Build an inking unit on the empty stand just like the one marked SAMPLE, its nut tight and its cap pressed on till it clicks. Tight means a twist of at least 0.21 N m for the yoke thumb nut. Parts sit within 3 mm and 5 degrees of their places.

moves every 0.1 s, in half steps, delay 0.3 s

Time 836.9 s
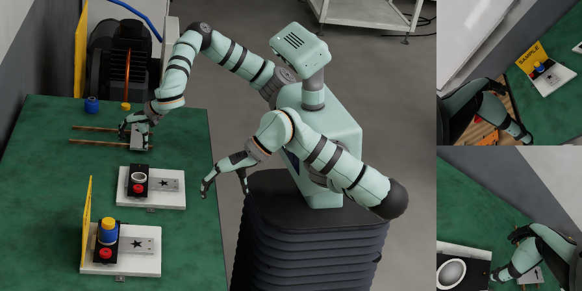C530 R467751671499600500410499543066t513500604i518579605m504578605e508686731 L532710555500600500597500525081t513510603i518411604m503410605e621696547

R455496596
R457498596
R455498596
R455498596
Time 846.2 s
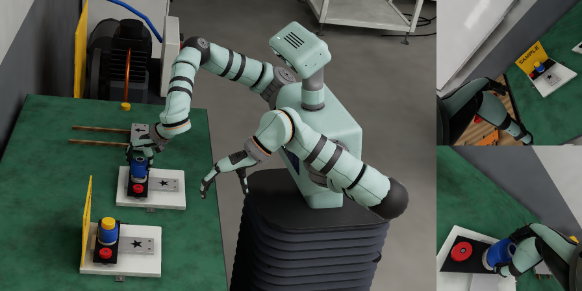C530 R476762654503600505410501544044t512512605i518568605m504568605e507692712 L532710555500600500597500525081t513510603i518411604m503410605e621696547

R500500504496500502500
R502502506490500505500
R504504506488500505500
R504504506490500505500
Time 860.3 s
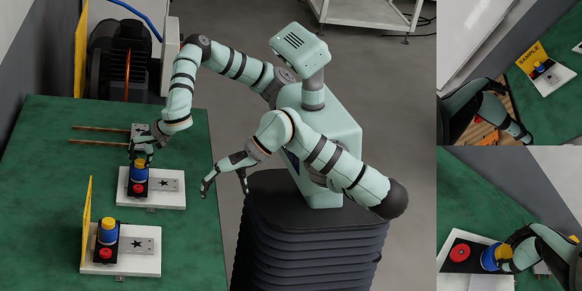C530 R476759654500600500410500544027t512519605i518559605m503558605e508690714 L532710555500600500597500525081t513510603i518411604m503410605e621696547

R500510502t502517495i499489497m500495498
R500502504t502519495i499488497m500494498
R500494504i499487497
R500488502
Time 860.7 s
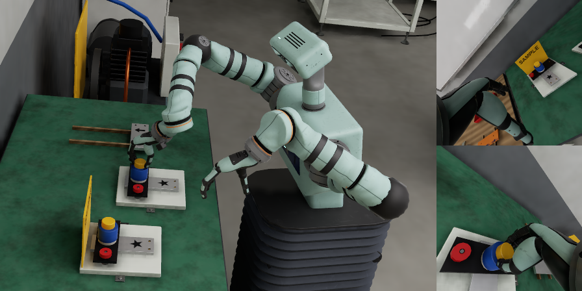C530 R476760654500600500410500544026t512520604i518559605m503558604e507691713 L532710555500600500597500525081t513510603i518411604m503410605e621696547

R502486502t502518495i500488497
R504488504t502511497i500492498m501497499
R504492504t502510498i500493499
hold
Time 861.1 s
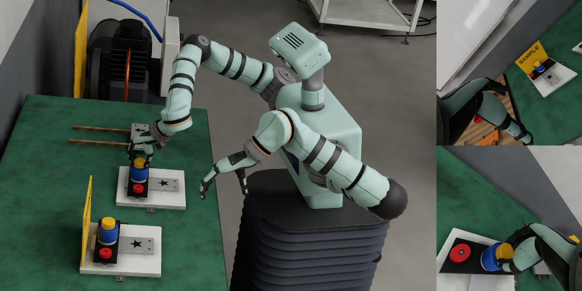C530 R476759654501600500410500544025t512521604i518559605m503558604e507690714 L531710555500600500597500525081t513510603i518411604m503410605e621696547

Rt501510498
R500498502
R500504502t501510498i499493498
R502508504
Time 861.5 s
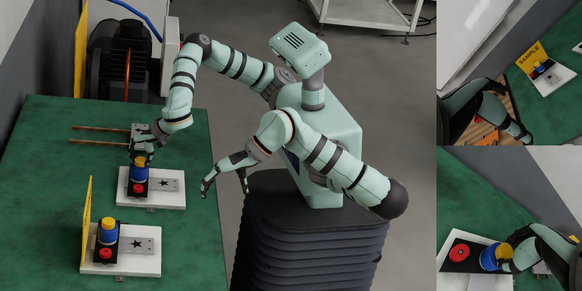C530 R476758654500600500410500544026t513520604i518559605m504558604e508689714 L532710555500600500597500525081t513510603i518411604m503410605e621696547

R502512504
R502514502
R502516502t501511498
R500522502t502515496i500490498m500496499
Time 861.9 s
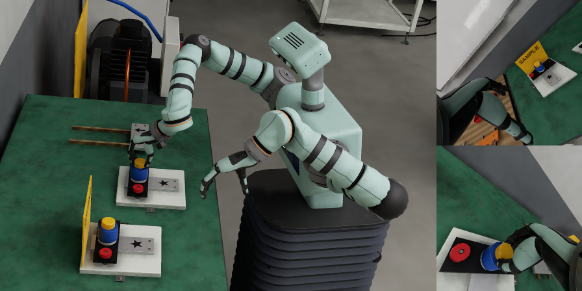C530 R476760654500600500410500544026t513520604i518559605m504558604e508690714 L532710555500600500597500525081t513510603i518411604m503410605e621696547

Rt502519495i500488497m500495499
Rt502521494i499486497m500494499
R500512504
R500500504
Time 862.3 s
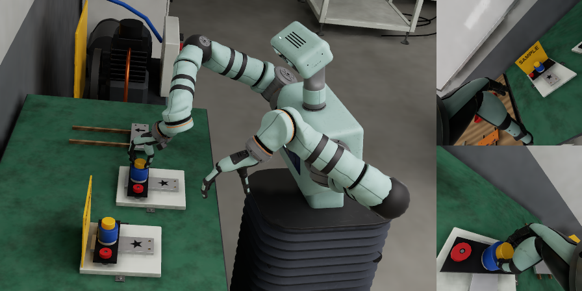C530 R476760654500600500410500544026t512521604i518560605m504558604e507691713 L532710556500600500597500525081t513510603i518411604m503410605e621696547

R500494504
R502490504t503519495i500488497
R502490504t502513497i500492498m500497499
Rt501508499i500495499m500498500
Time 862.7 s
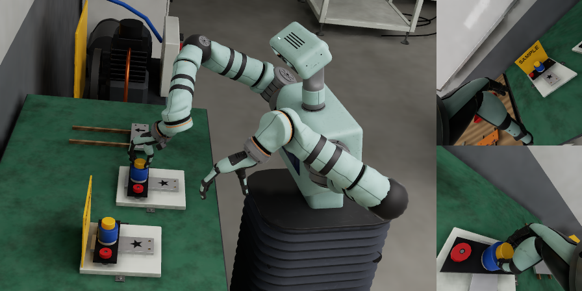C530 R476760654500600500410500544025t512521604i517559605m503558604e507691713 L531711555500600500597500525081t513510603i518411604m503410605e620696547

Rt501507499
R502496502t501508498
R502498502t501508498i500495499m500498499
R502502502t500507498
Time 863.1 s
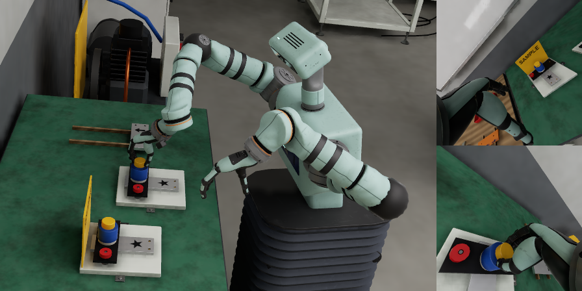C530 R476759654500600500410500544026t512520604i518560605m503558605e508690714 L532710555500600500597500525081t513510603i518411604m503410605e621696547

R502506504t500508498
R502512504t501509498i499494499e490518501
R500518502t501511497i499493498m500497499
R500524504t501514497i500491498m501496499
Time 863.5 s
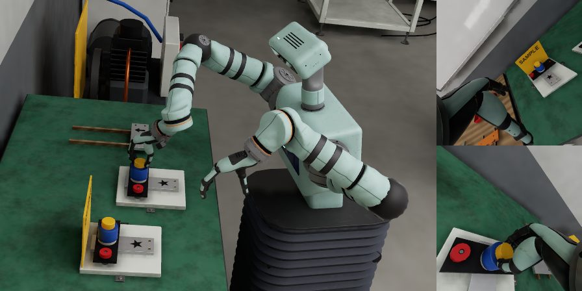C530 R476760654500600500410500544026t512520604i518560605m503558605e508690714 L532710555500600500597500525081t513510603i518411604m503410605e621696547

R502530504t502517496i500489498m501495499
R500530504t503521494i499486497m500493498
Ri499485496m500493498
R498516504
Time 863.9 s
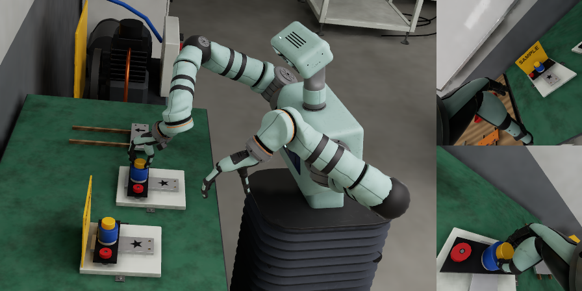C530 R476760654499600500410499544026t512521604i518560605m503558605e507692714 L533710556499600500597501525081t513510603i518411604m503410605e621696547

R500504504
R500496504
R502490504
Rt502519495i500488498m500495499
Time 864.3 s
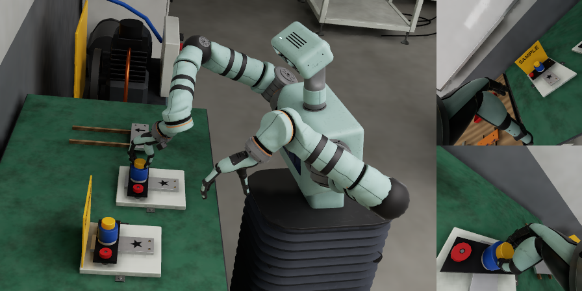C530 R476760654500600500410500544025t512521604i518559605m503558604e507692714 L532710555500600500597500525081t513510603i518411604m503410605e620696547

Rt501512498i500493499m500498500
Rt501509498i500494499
Rt501508498
R500498502t501507498i499494499
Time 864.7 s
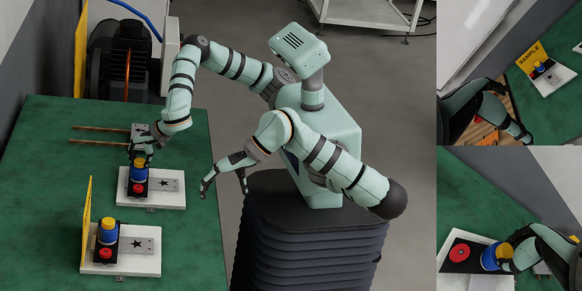C530 R476759654500600500410500544025t513521604i518560605m503558605e507691714 L531710555500600500597500525081t513510603i518411604m503410605e621696547

Rt500506499i499495499m501498499
R502494502t500508499i499494499
R502490502t501509498
R502486502t501510498m500497499
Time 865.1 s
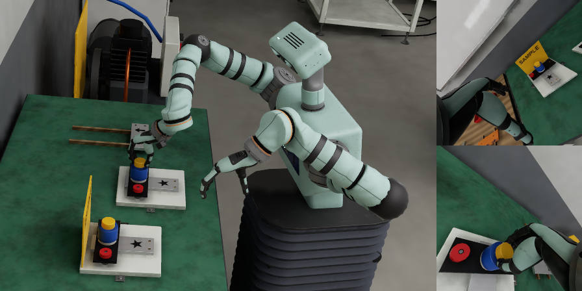C530 R476759654500600500410500544026t513520604i518560605m503558605e507691714 L532710555500600500597500525081t513510603i518411604m503410605e621696547

R502484502
R500484504t501509498
R500488504
R502492502
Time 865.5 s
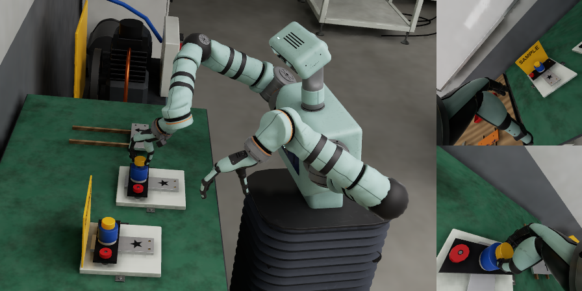C530 R476757654500600500410500544026t513520604i518560605m504558605e508690714 L532710555500600500597500525081t513510603i518411604m503410605e621696547

hold
hold
hold
R498502500512500495500
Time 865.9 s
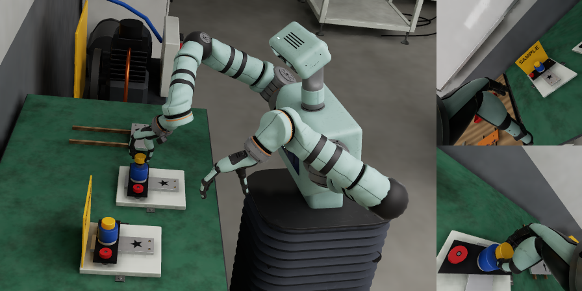C530 R476755654500600500410500544026t513520604i518560605m503558605e508688714 L532710555500600500597500525081t513510603i518411604m503410605e621696547

R498506496523500488500
R500508496517500491500
R500506500508500497500
R502502506500500502500
R505500508494500502500
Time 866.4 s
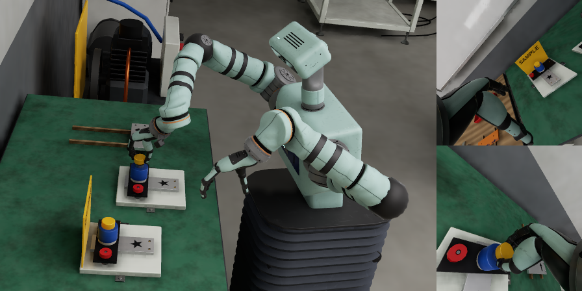C530 R476756654505599509410500544026t513520604i518560605m503558605e509689709 L532710556500600500597500525081t513510603i518411604m503410605e621696547

R505502508488500505500
R503504508485500507500
R502508504487500507500
R502508504488500505500
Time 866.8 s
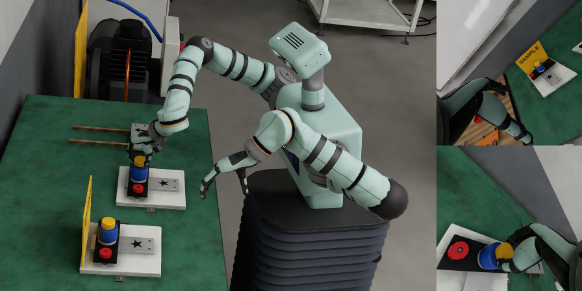C530 R476758654505599511410500544026t513520604i518560605m503558605e509689709 L532710555500600500597500525081t513510603i518411604m503410605e621696547

hold
R502500504
hold
hold
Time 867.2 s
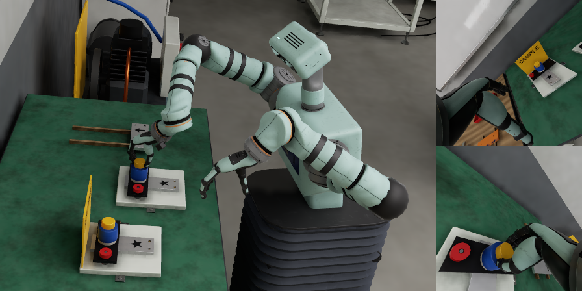C530 R476760654500600501410500543026t513520604i518560605m503558605e507691714 L532710555500600500597500525081t513510603i518411604m503410605e621696547

Rt500507499i500495499m500498500
Rt500502500i500498500m500499500
Rt500499500i500501500m500501500
Rt500499500i500502500
Rt500498500i500502500m500502500
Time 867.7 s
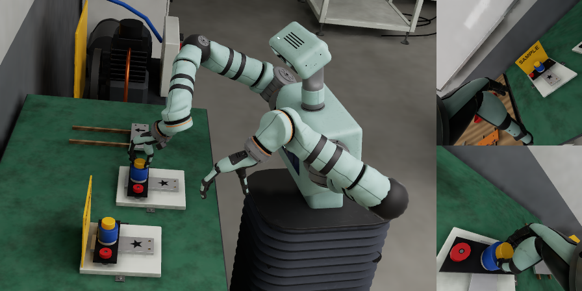C530 R476760654500600500410500543026t513520604i518560605m503558605e507691714 L532710555500600500597500525081t513510603i518411604m503410605e621696547

Rt500498500i500503500m500503500
Rt500496500i500505500m500505500
Rt500496500i500505500
Ri500502500m500504500
hold
R500496502i500499500m500503501
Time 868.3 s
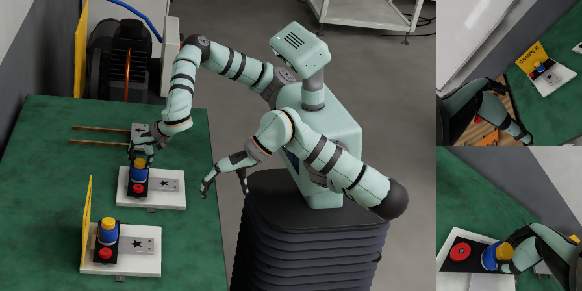C530 R476760654500600500410500543033t512517605i518564605m503562605e507691714 L532710555500600500597500525081t513510603i518411604m503410605e621696547

R500490502m500501501
R502482502
R502478502m500499500
R500480502
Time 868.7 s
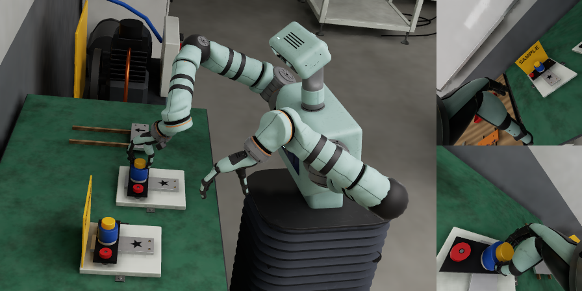C530 R476760654500600500410500543039t512514605i518566605m503565605e507691714 L532710555500600500597500525081t513510603i518411604m503410605e621696547

R500484502
R502488502
R502492502
hold
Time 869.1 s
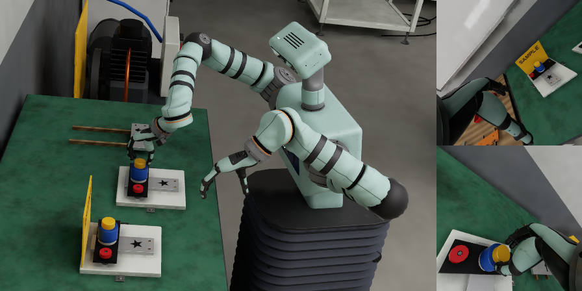C530 R476757654501600500410500543039t512514605i518565605m503566606e508689714 L532710555500600500597500525081t513510603i518411604m503410605e621696547

hold
Rt500503500i500497500m500496500
Rt500509500i500491500m500491500
Rt500512500i500488500m500488500
Rt501505499i500497499m500498499
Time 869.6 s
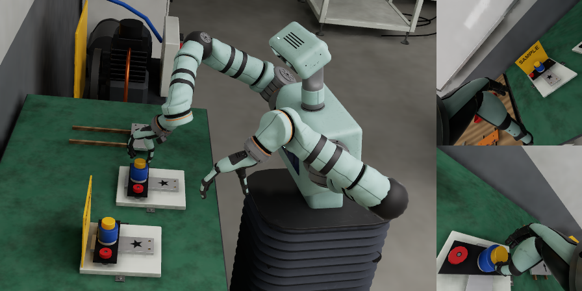C530 R476755654501600500410500543039t512514605i518565605m503566606e508688714 L532710555500600500597500525081t513510603i518411604m503410605e621696547

Rt501514496i500491497m500494498
Rt500503500i500497500m500496500
Ri500498501
Rt500496501i500503501m500501500
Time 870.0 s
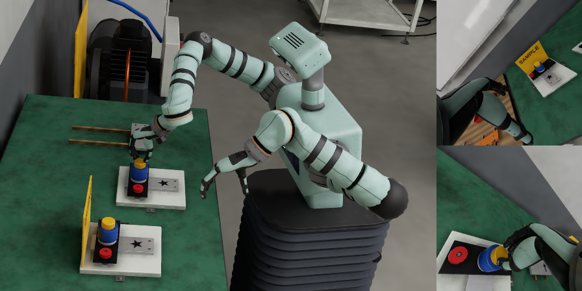C530 R476755654500600500410500543020t513523604i518556605m503556606e508688714 L532710555500600500597500525081t513510603i518411604m503410605e621696547

Rt501510497i500493498m500496498
Rt500500501i500499500m500499500
Rt500504499i500497499m500498500
R502500504500500502500t499495501i500503501m500501501
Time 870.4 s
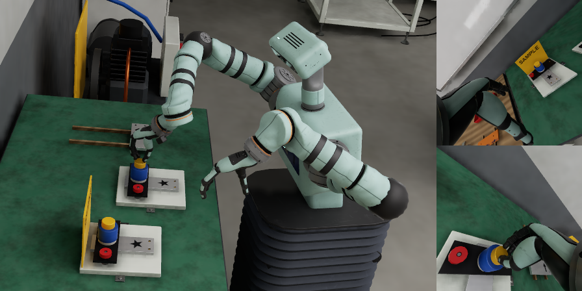C530 R476755654501600500410500543014t513527604i518553605m503553605e508688714 L532710555500600500597500525081t513510603i518411604m503410605e621696547

R502506504i500502501
R502510502
R502514502t500497501m500501500
R500520502
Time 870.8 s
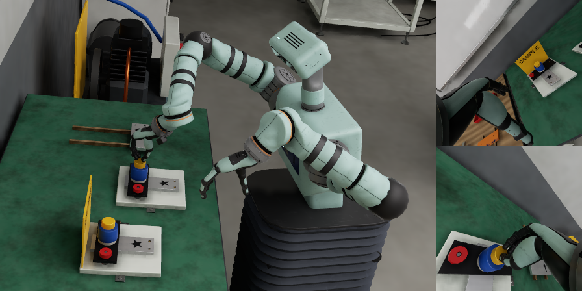C530 R476756654500600500410500543009t513529604i518551605m503551605e508688714 L532710555500600500597500525081t513510603i518411604m503410605e621696547

R500522504t500497502m500501501
R500524504t500496502
Ri500501501m500501501
Rt500494502m500501501
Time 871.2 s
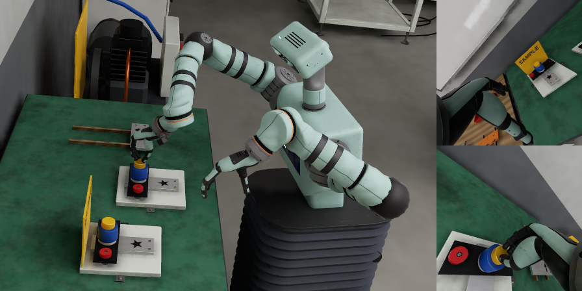C530 R476756654499600500410499543010t513529604i518551605m503552605e508689714 L532710556500600500597500525081t513510603i518411604m503410605e621696547

Ri500501501
R500522502t500491501i500504500m500504500
R500510502t500484501i500511500m500511500
R500498504t501476500i500519500m501517500
R502492504t501472500i500522500m501518500
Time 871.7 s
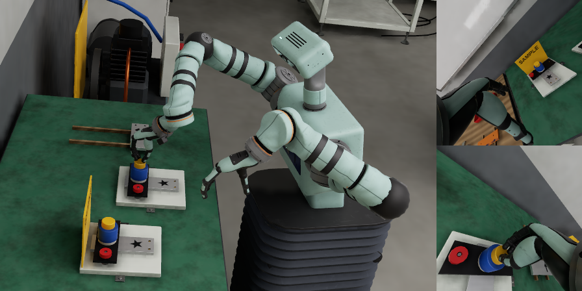C530 R476756654499600499410499543009t513529604i518551605m503551605e508689714 L532710556500600500597500525081t513510603i518411604m503410605e620696547

R504490502t501477499i500510500m500509500
Rt500496499i500499500m499500500
R504492504t499507500
Rt499510500m500497500
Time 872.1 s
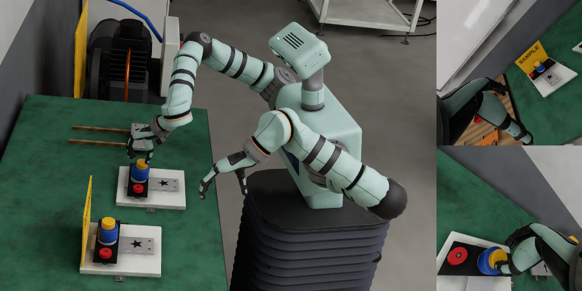C530 R475756654500600500410500543045t513510605i518568605m504567605e508688714 L531711555500600500597500525081t513510603i518411604m503410605e620696547

hold
R500500502i500499500
R502502502
R502506502
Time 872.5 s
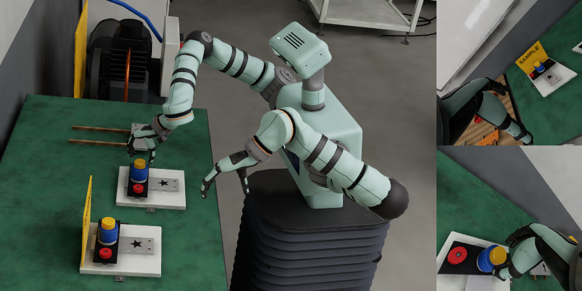C530 R476755654500600500410500543046t513508604i518567605m503567605e509687714 L532710555500600500597500525081t513510603i518411604m503410605e621696547

R502510504
R502510504
R502510504
R502506504
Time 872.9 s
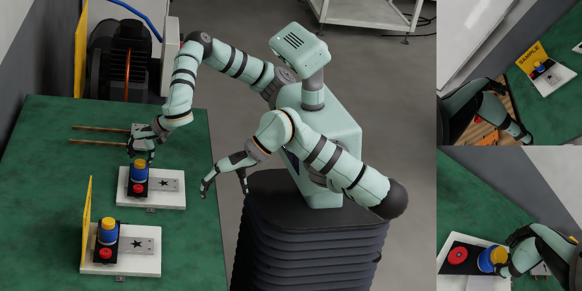C530 R476756654500600500410500543043t513511604i518567605m504567605e508688714 L532710555500600500597500525081t513510603i518411604m503410605e621696547

R502502504
hold
hold
hold
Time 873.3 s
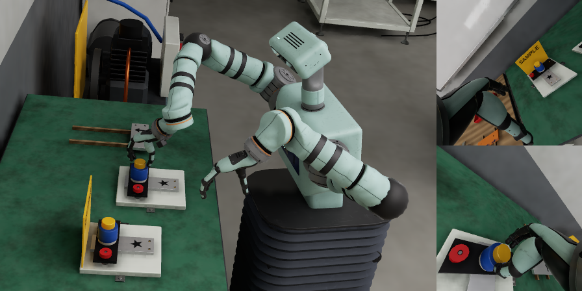C530 R476758654500600500410500543043t513511604i518567605m504567605e508689714 L532710555500600500597500525081t513510603i518411604m503410605e621696547

R500498502t500505501i500495500m500495500
Rt500510501
Rt500506500i500495500m500495500
Rt500504500i500494500m500495500
Rt500500499m500495500
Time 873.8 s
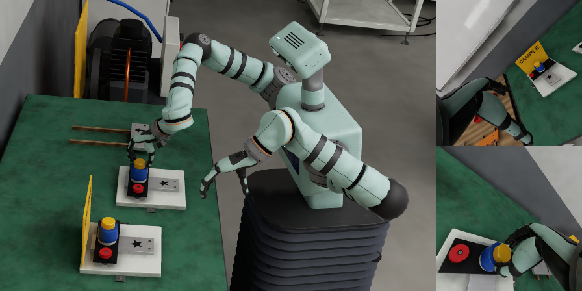C530 R476758654500600500410500543041t513512604i518566605m504566605e508689714 L532710555500600500597500525081t513510603i518411604m503410605e621696547

Rt500506499i500497499m500499500
Rt501513497i500494498m500499499
Rt501518496i500491498m500498499
R502496504t502516496i500490498
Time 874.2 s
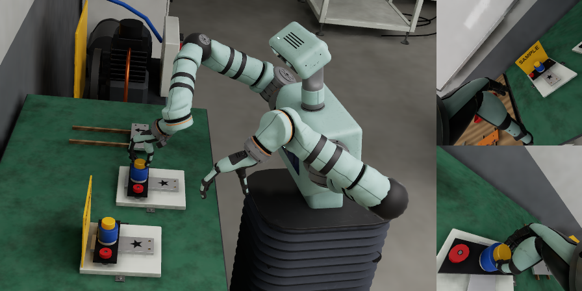C530 R476758654500600500410500543029t513517604i518560606m504558605e508689714 L532710555500600500597500525081t513510603i518411604m503410605e621696547

R502492504i499488497m500496498
R502490502m500495498
Rm500495499
Rm500496499
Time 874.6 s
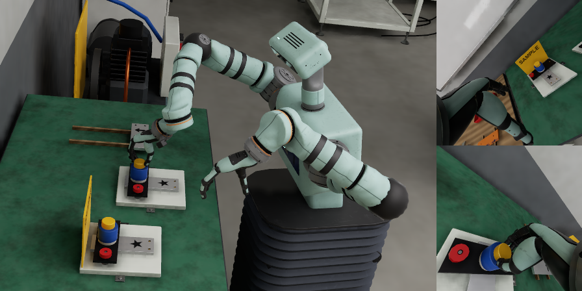C530 R476758654500600500410500543026t512521604i518561605m504559605e508689714 L532710555500600500597500525081t513510603i518411604m503410605e621696547

hold
hold
R500498504
R500500504
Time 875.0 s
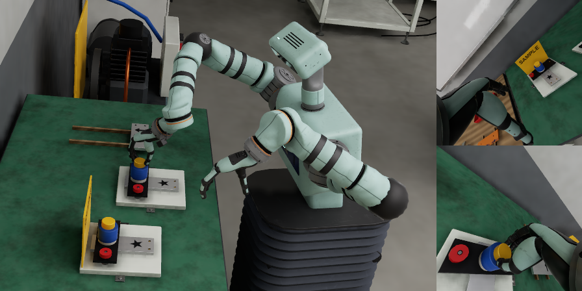C530 R476758654500600500410500543026t513521604i518560605m503558605e508689714 L532710555500600500597500525081t513510603i518411604m503410605e621696547

R502502502
R502502502
hold
hold
Rt500508499i500494499m500498500
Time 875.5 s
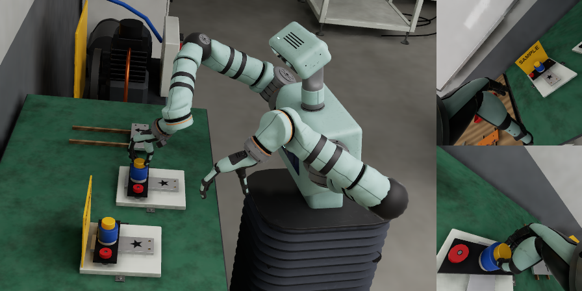C530 R476758654500600500410500543026t513521604i518560605m503558605e508689714 L532710555500600500597500525081t513510603i518411604m503410605e621696547

Rt499500500i500499500m500500501
Rt500499500i500501500m500501500
Rt500499500i500502500m500502500
Rt500498500i500502500m500503500
Rt500498500i500503500m500503500
Rt500491500i500508500m500508500
Ri500506500m500508500
Ri500504500
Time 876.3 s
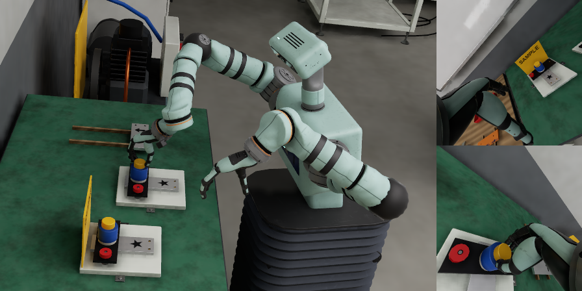C530 R476759654500600500410500543031t513518604i518563605m503561605e508689714 L532710555500600500597500525081t513510603i518411604m503410605e621696547

hold
hold
hold
R502484502
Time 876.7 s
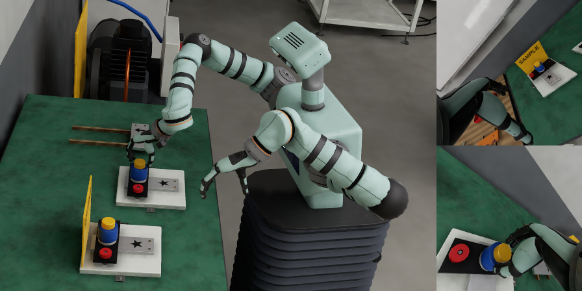C530 R476759654500600500410500543047t513509605i518569605m503569605e508689714 L532710555500600500597500525081t513510603i518411604m503410605e621696547

R502464502
R500442504498500500500
R499420508e513468513
R493412519e516464521
R485416533e516464529
